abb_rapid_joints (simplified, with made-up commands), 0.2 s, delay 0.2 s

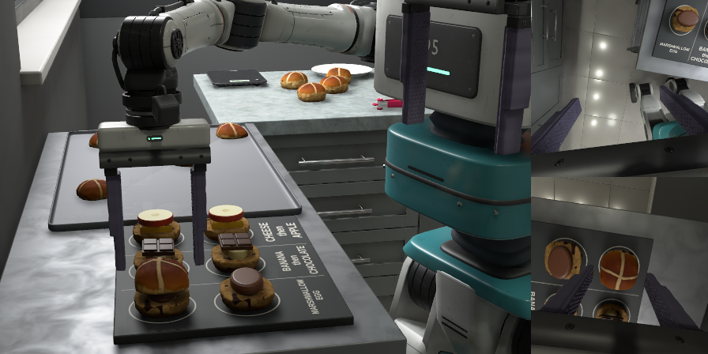R joints 99 -4 -99 45 105 -86 -23, 576 28 81, 3 7 -100, 94 -33 0, 84. L joints 135 60 -96 110 123 -112 55, 345 284 272, 0 0 -100, 0 -100 0, 128. Torso joints 364. Base. Camera 891 872 465, -46 -84 -30, -88 48 0
T_ROB_R: MoveAbsJ [99.4,-4.0,-99.4,44.9,105.1,-85.8,-22.6], v10, fine, tool0;
T_ROB_R: g_MoveTo 83.6;
T_ROB_L: MoveAbsJ [134.6,59.8,-96.5,109.7,123.3,-111.9,55.3], v10, fine, tool0;
T_ROB_L: g_MoveTo 128.0;
Set_torso [364.2];
Set_base [0.0,0.0,0.0];

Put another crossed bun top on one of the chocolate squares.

T_ROB_R: MoveAbsJ [103.0,10.4,-98.3,60.5,105.3,-88.0,-24.9], v400, fine, tool0;
T_ROB_L: MoveAbsJ [134.6,59.9,-96.5,110.0,123.2,-111.7,55.3], v10, fine, tool0;
Set_torso [365.8];
